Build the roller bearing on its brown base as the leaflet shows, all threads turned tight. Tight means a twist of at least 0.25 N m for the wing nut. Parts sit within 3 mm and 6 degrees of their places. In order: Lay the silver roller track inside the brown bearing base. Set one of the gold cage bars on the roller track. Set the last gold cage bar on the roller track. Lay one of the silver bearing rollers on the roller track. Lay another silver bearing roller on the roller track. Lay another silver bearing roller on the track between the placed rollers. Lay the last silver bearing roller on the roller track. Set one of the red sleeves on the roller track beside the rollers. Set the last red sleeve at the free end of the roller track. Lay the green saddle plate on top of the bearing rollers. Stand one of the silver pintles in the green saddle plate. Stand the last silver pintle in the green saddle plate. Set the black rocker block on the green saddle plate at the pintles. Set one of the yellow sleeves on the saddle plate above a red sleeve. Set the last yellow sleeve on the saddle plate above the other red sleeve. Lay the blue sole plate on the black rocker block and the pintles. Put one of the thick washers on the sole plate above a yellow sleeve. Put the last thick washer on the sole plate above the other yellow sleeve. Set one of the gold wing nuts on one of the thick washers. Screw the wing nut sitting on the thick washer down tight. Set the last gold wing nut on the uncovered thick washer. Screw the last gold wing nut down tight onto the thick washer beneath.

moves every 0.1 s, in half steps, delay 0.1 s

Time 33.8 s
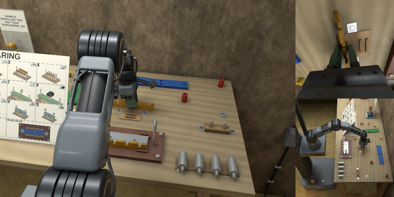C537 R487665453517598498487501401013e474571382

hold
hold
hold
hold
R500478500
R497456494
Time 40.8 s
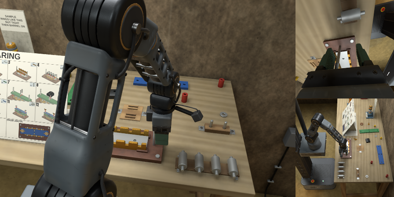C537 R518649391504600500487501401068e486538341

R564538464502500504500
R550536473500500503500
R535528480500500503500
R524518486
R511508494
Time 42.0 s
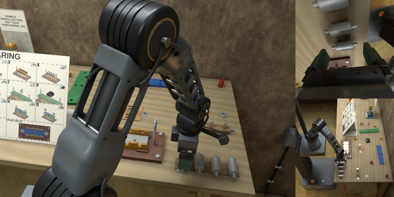C537 R530659384500600500487500401094e496542344

R497536500
R499530499
R500520500
R500510500
R500504500
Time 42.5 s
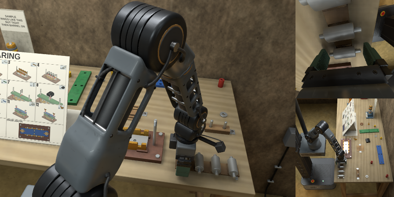C537 R530667384500600500487500401094e500546349

hold
R500498500500500500476
hold
R500500500
hold
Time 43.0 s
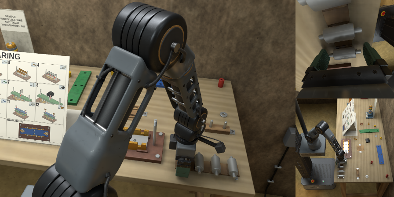C537 R530667384500600500487500401094e500546349

hold
hold
hold
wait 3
R500478500
R499456499
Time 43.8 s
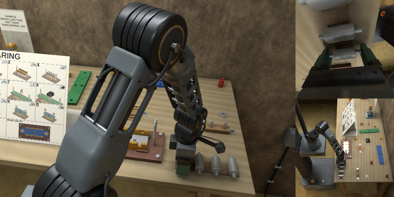C537 R530667384500600500487500401080e500547349

R491430495
R485414489
R478404485
R471404481
R461406483
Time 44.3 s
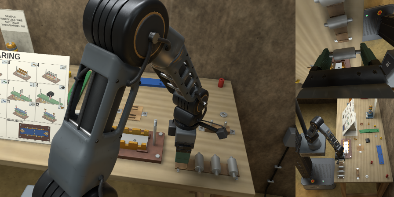C537 R526646381500600500487500401080e486535334

R448414485
R429440497
R413468512
R411488535
R420502554
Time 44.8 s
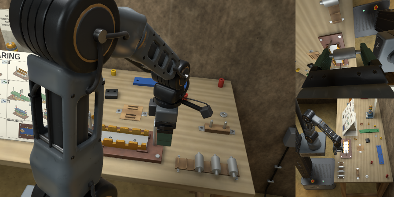C537 R511630380501600500487500401080e474531322

R439526566
R457550570
R478572562
R492582550
R500578538
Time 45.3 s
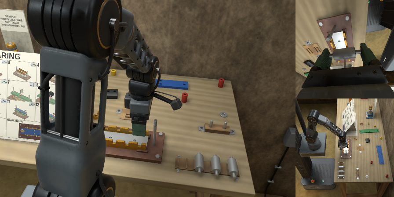C537 R496642397500600500487500401080e477536340

R501566528
R501550517
R500534506
R501516501
R500504500
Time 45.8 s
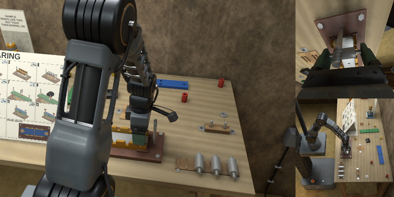C537 R496656402500600500487500401080e480541350

hold
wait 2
R500500500
R500504500
R500508500
R500510500
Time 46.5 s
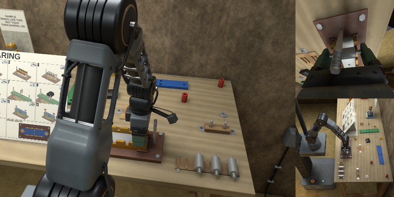C537 R496657402500600500487500401080e481541351

R500510500
R500510500
R500510500
R500510500
R500508500
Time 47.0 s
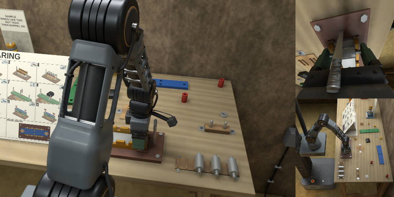C537 R496661402500600500487500401080e482543354

R500506500
hold
R500502500500500500510
R500500500500500500508
hold
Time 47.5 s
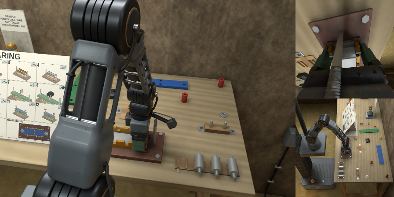C537 R496662402500600500487500401080e482544355

hold
hold
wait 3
R501476499
R506452497
R528438488
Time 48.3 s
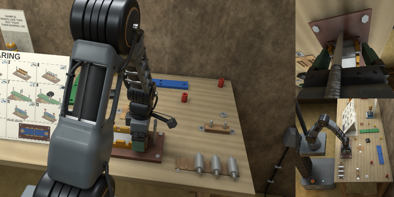C537 R496660402500600500487500401088e481543353

R554438477500498500506
R579454467
R593476461
R599492458
R600500456
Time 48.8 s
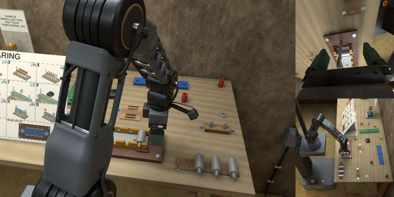C537 R512647395500600500488500401094e484538342

R600508456
R597518459
R581532466
R560542474
R538542483
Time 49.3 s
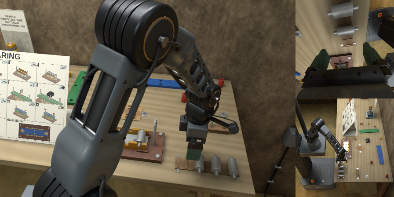C537 R539652384500600500488500401094e498542342

R521532492
R508516497
hold
hold
hold
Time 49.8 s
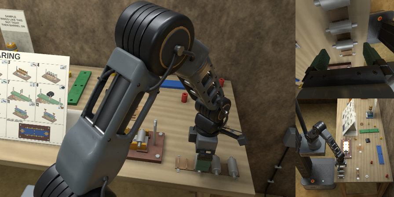C537 R543657382500600500488500401094e502545343

R499516501500502500500
R499530501
R500538503
R501536501
R500530500
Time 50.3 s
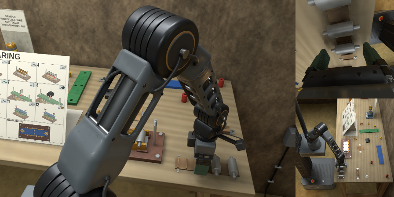C537 R543663383500600500487500401094e504547346

R500522500
R500512500
hold
hold
R500498500500500500476
hold
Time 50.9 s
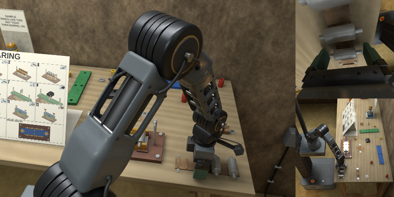C537 R543667383500600500487500401094e506550348

R500500500
hold
hold
hold
hold
hold
